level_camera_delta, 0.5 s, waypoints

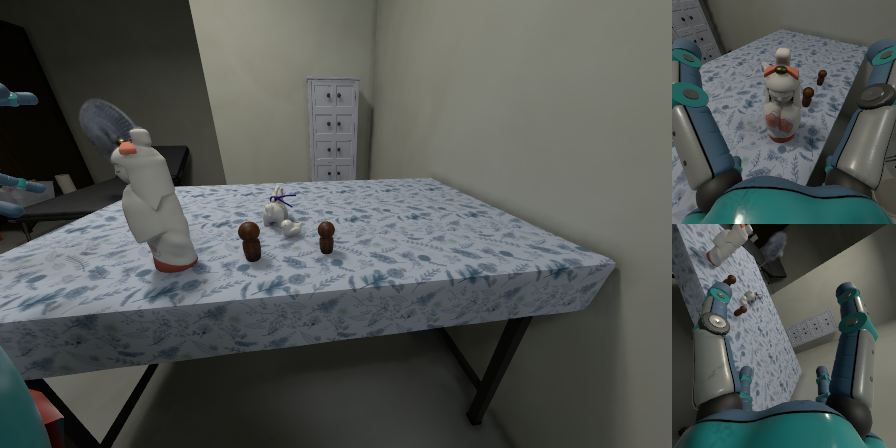R 246 -55 113, -66 7 75, 71 -25 65, 126, tips 0 -73 123, 72 0 123, 0 72 123, -72 0 123. L -404 39 316, 72 28 64, 62 -68 -39, 126, tips 0 91 110, 92 0 111, 0 -92 111, -91 0 111. Camera 270, 0 42 91, 100 0 0

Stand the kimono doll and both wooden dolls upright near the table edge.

done
